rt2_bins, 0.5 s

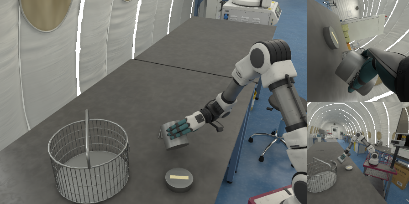R 512 -589 93, 76 -28 -58, 60 63 49, 96, tips 15 -6 125, 21 107 123, 4 104 126, -13 101 122. Camera 939 283 831, -30 -80 -51, -94 34 1

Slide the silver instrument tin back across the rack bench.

0 116 135 120 61 123 152 39 128 128 128 128 129 128 128 127 128 128 128 128
